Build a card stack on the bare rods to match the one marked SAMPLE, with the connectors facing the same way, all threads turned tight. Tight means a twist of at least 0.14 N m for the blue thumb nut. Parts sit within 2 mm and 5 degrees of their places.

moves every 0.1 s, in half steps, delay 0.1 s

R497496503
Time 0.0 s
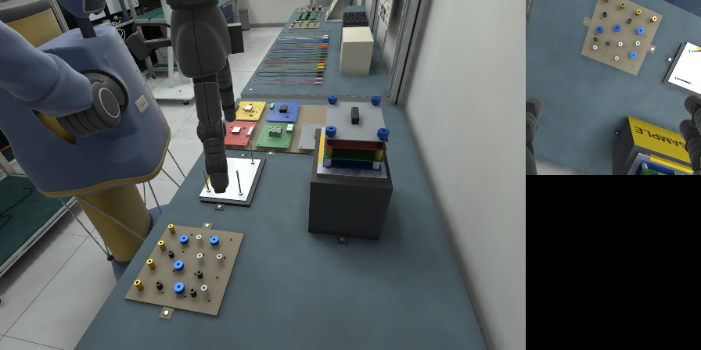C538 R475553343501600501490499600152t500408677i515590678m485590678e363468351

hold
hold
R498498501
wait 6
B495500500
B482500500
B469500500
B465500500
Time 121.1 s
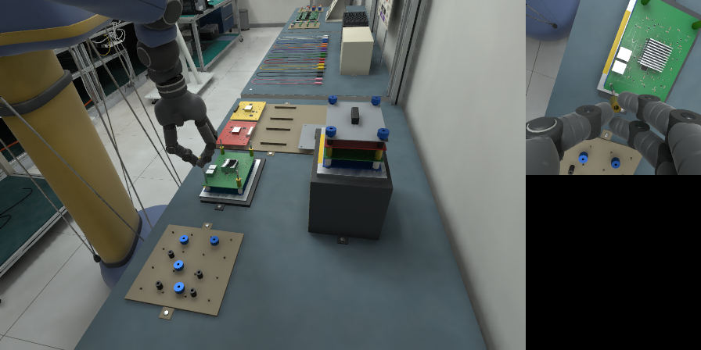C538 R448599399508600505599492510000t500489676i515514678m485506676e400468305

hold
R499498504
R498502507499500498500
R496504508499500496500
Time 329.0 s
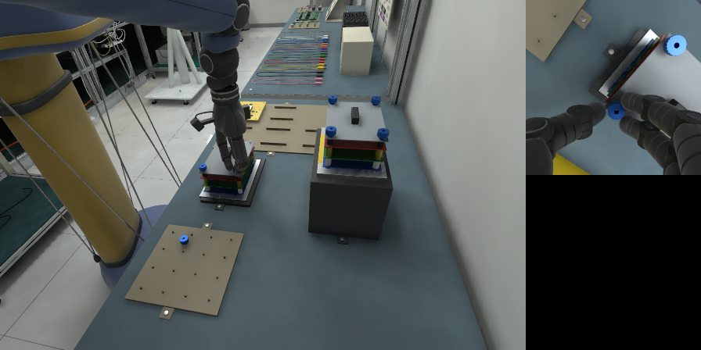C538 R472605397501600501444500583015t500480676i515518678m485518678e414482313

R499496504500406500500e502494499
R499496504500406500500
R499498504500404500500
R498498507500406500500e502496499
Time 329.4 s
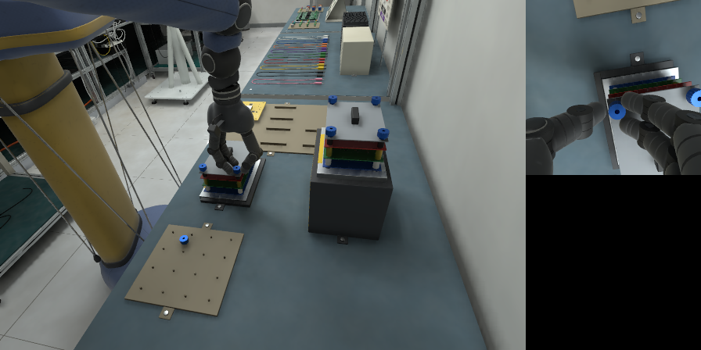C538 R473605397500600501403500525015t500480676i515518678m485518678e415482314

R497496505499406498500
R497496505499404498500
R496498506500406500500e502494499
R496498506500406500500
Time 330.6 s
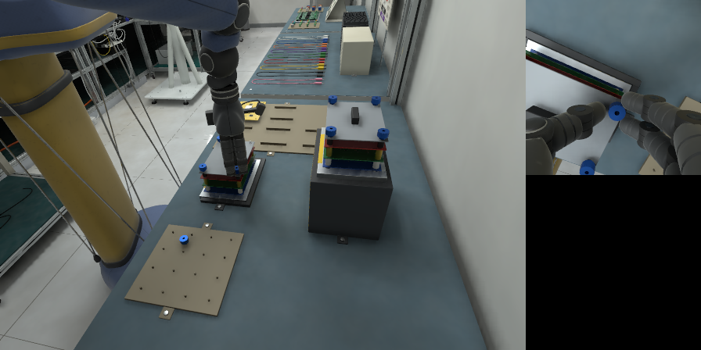C538 R471606399501600500533500405014t500481677i515518678m485517678e417479314

R496500501500412500500t500505500i500496500m500494500e499492498
R496500501500442500500t500506499i500494499m500501499
R499498503500478500500t500502499i500498499m500498499
Rt500504498i500496498m500496498
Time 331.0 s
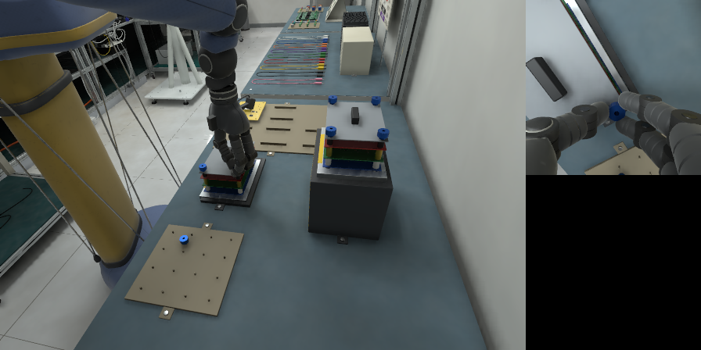C538 R471606398501600500569499428007t500485677i515514679m485514678e418478314

Rt500507497i500494498m500493498
R499496503500504500500t500508497i500493498m500492498
R499496503500536500500i500494498m500493498
R499496504500574500500
R501496504500592500500t500508497
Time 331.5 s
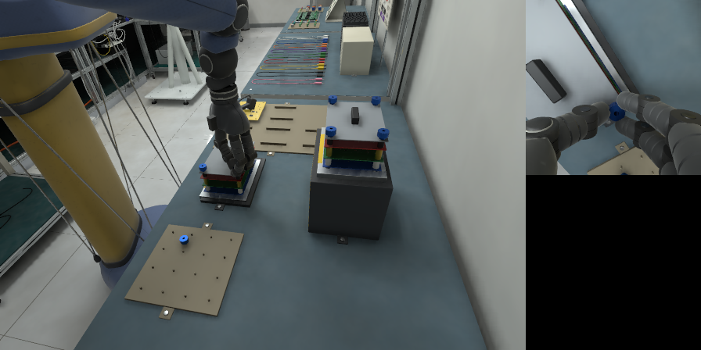C538 R471606398500600500555500416006t500485677i515513678m485513678e417479314

R501496504500594500500
R501496504500594500500e497500499
R501498502500596500500
R501496502500594500500
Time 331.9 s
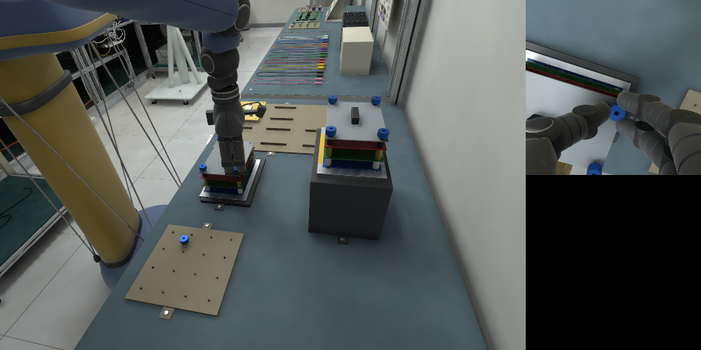C538 R472606398500600500487500401005t500485677i515513678m485513678e417480314

R501496502500596500500
R501496502500594500500
R500496500499594498500e495498497
R500496500500594500500
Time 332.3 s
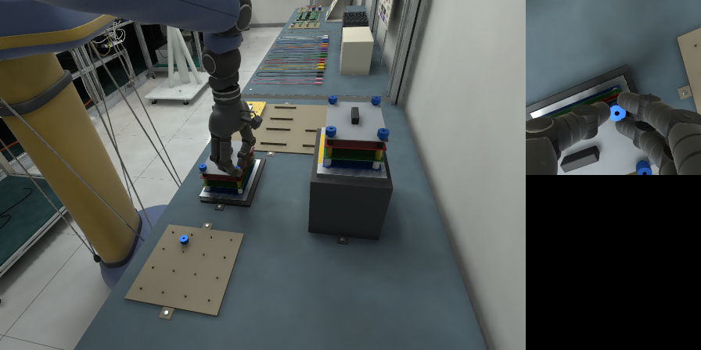C538 R472606398500600501425501434005t500485677i515514678m485513678e417481314

R500496500500594500500
R498496501500594500500
R498496501500596500500
R498496501500596500500e495498497
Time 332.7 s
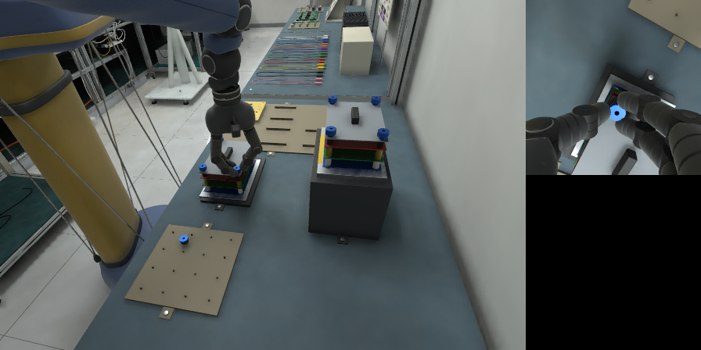C538 R473606398501600501400500500005t500485677i515514678m485513678e415482314

R496496501500594500500
R496496501500596500500
R496496501500594500500
R496496501500594500500
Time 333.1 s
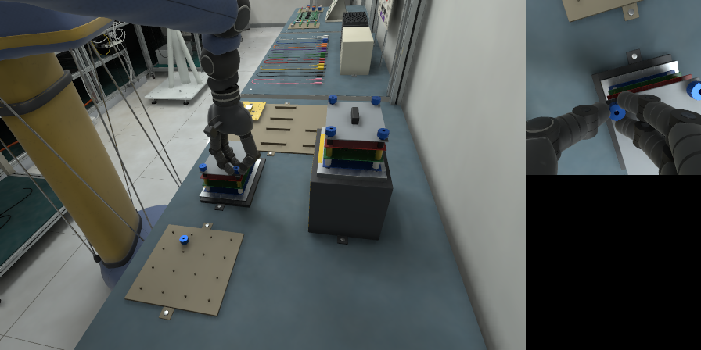C538 R472606397501600501425500566005t500485677i515514678m485513678e414482313

R496496501500596500500
R496496501500594500500e496502499
R495496504500596500500
R495496504500596500500
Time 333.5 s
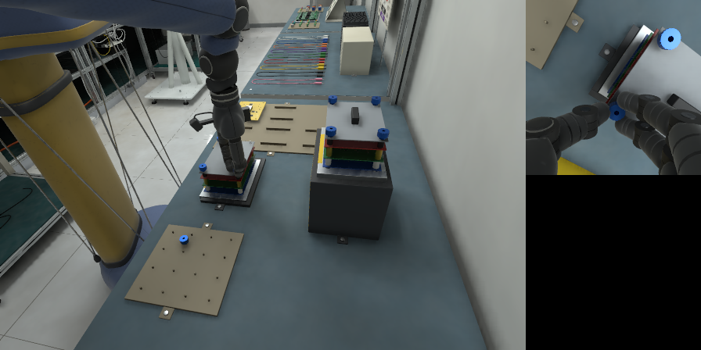C538 R472606397501600501487499599005t500485677i515513678m485513678e413483313

R495496504500594500500
R495496504500594500500e498502501
R497496503500594500500
R497496505500594500500
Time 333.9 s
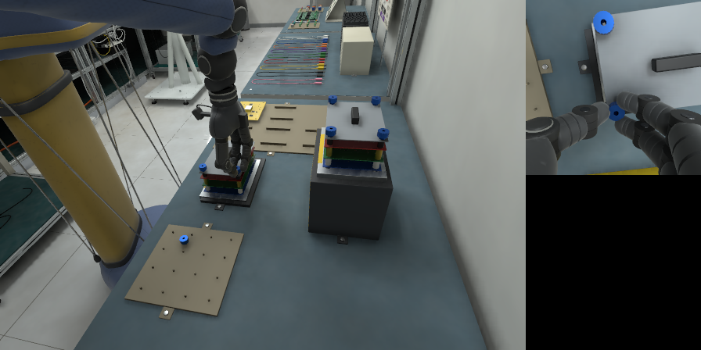C538 R471606397501600500555499583005t500485677i515513678m485513678e413484313

R497496505500594500500e497502499
R497496505500596500500
R497496505500596500500t500507497i500496498m500495498
R497496505500594500500t500503499i500499499m500498499
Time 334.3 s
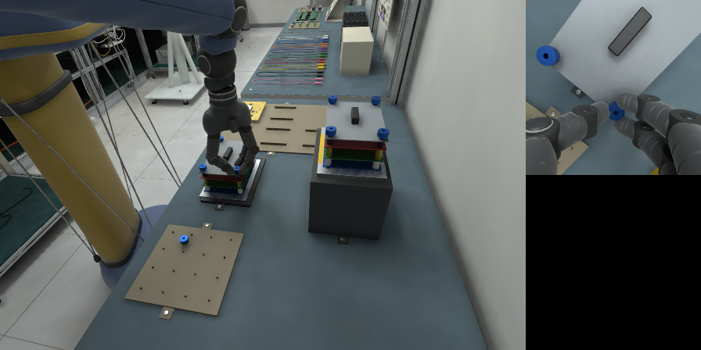C538 R471606397501600500597499526005t500485677i515513678m485513678e413485313

R497496505500594500500t500499500i500501500m500501500e500500500
R497496505500576500500t500498500i500502500m500502500
R499496504500538500500t500497500i500503500m500503500
R499496503500510500500t500496500i500504500m500503500
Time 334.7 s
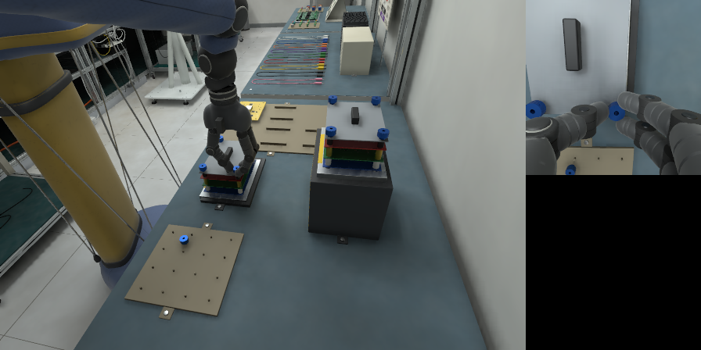C538 R471606398501600500594499467009t500483677i515515678m485515679e414486314

hold
Rm500502500
R498498501500482500500
R498496501500446500500t500501500
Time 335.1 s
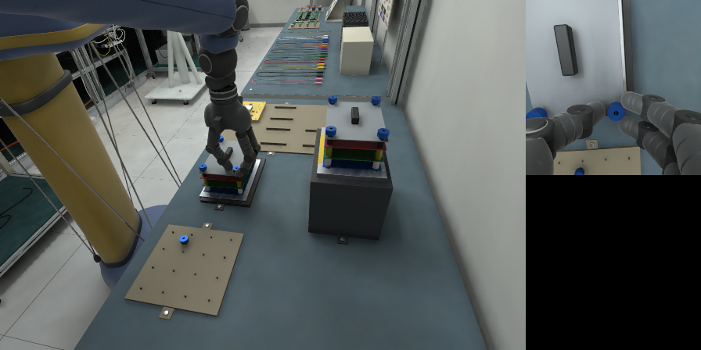C538 R471606398501600500594499467016t500479677i515518678m485518679e414486313

R498494501499418498500
R497494499499406498500
R497496499500406500500e497490497
R497496499500408500500
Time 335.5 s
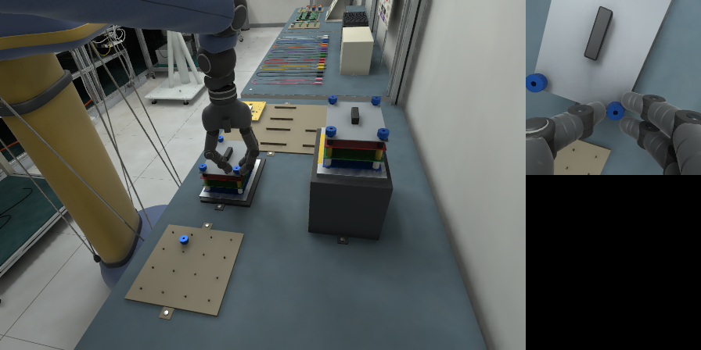C538 R471605397502600500596499527015t500480677i515518678m485518679e413484313

R500496500500408500500
R500498500500406500500
R500498500498408501500
R500496500498406501500e502494499
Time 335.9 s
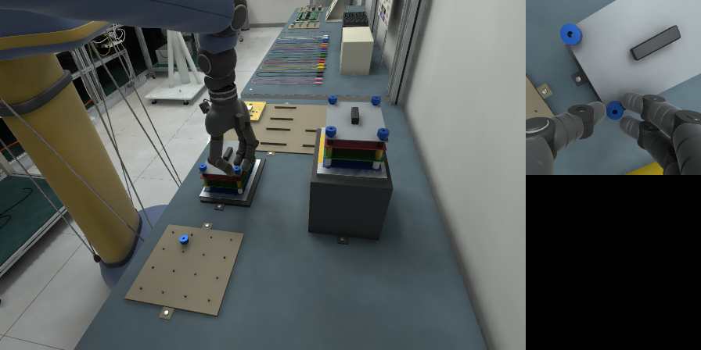C538 R471605397501600501556499583015t500480677i515518678m485518679e413484313

R500496500500406500500
R501496502500408500500
R499498503500408500500e499494498
R501498502499408498500
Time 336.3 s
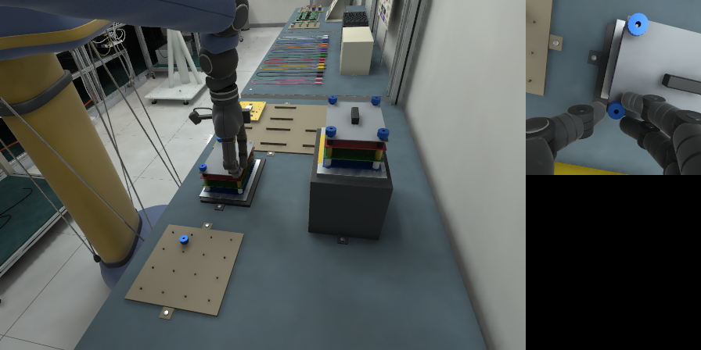C538 R472605397501600501488499599015t500480677i515518678m485518679e414483313

R501496504499406498500
R499496504500404500500
R501496504500406500500e502494499
R501498504500406500500
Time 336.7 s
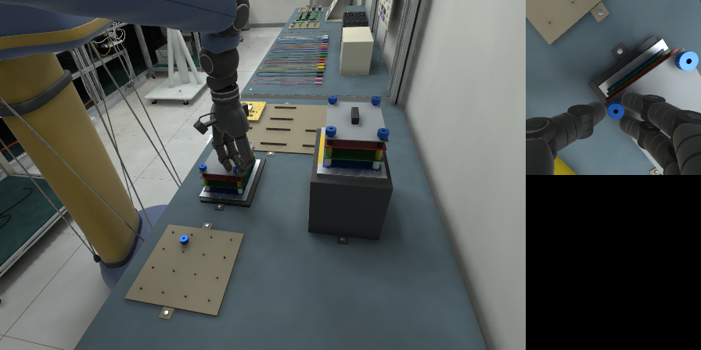C538 R472605397501600501426500567015t500480677i515518678m485518679e414482313

R499496504500406500500
R497496505500402500500e502494499
R498496507499402498500
R498498507499404498500
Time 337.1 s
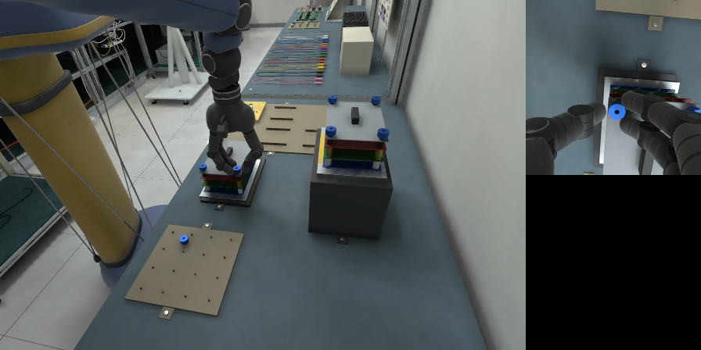C538 R473605398500600501400500501015t500480677i515518678m485518679e416481314

R496498506500402500500
R495496504500402500500e503494501
R497498503500402500500
R497498503499402498500
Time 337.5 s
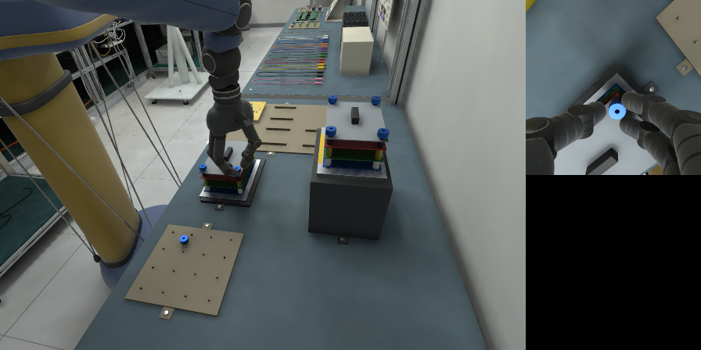C538 R472605398500600501425501433015t500480677i515518678m485518679e417481314

R495500504499404498500t500506500i500495500m500494500
R494498502500406500500e500496500
R494498502498414501500t500506499i500495500m500494499
R497498503500444500500t500502499i500499499m500498499
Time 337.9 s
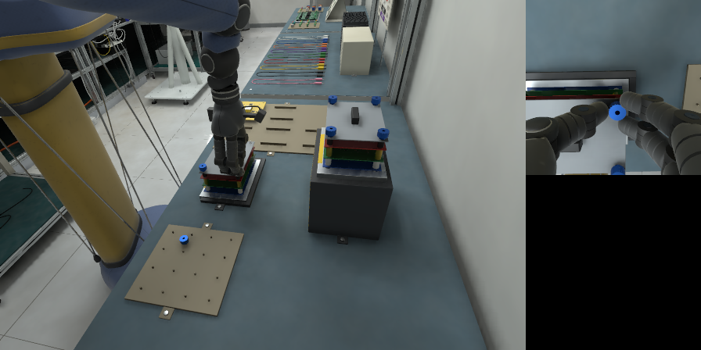C538 R472606399500600500488500401008t500484677i515515678m485514679e417480314

Rt500505497i500497498m500496498
R498498501500498500500t500508496i500494497m500493497
Rt500510496i500492497m500492497
R499496503500506500500t500510496
